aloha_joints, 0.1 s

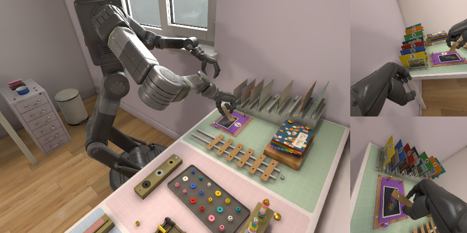R joints 33 68 -69 113 6 -53 74, 428 -347 81, 15 -15 -98, 99 -4 16, 10, tips 15 29 125, 15 64 126, 7 44 72, -10 41 64, -21 40 58. L joints 41 21 -58 86 52 -44 16, 491 -41 116, -6 -37 -93, -80 58 -18, 31, tips 15 -24 124, 21 -70 125, 4 -69 125, -12 -70 122, -28 -72 109. Torso joints 393. Base. Camera 1 -998 644, 21 77 -60, 95 -31 -7
[0.717, 0.371, -1.009, 1.503, 0.908, -0.763, 0.280, 0.32, 0.015, -0.024, 0.124, 0.021, -0.070, 0.125, 0.004, -0.069, 0.125, -0.012, -0.070, 0.122, -0.028, -0.072, 0.109, 0.576, 1.181, -1.206, 1.966, 0.106, -0.925, 1.297, 0.10, 0.015, 0.029, 0.125, 0.015, 0.064, 0.126, 0.007, 0.044, 0.072, -0.010, 0.041, 0.064, -0.021, 0.040, 0.058, 0.393, 0.000, 0.000, 0.000]

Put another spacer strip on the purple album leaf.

[0.717, 0.371, -1.009, 1.503, 0.909, -0.763, 0.279, 0.32, 0.015, -0.024, 0.124, 0.021, -0.070, 0.125, 0.004, -0.070, 0.125, -0.012, -0.070, 0.122, -0.028, -0.072, 0.109, 0.642, 1.172, -1.238, 1.854, 0.160, -0.639, 1.087, 0.07, 0.015, 0.031, 0.124, 0.015, 0.062, 0.125, 0.007, 0.044, 0.073, -0.010, 0.041, 0.064, -0.021, 0.040, 0.059, 0.393, 0.000, 0.000, 0.000]
